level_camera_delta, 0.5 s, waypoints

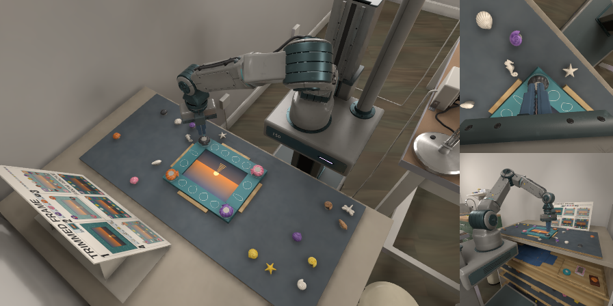R -130 785 654, 0 100 0, 98 0 20, 3. Base. Camera 864, -3 82 58, 100 4 0

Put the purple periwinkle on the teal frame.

R458498566500475500536 B500500500
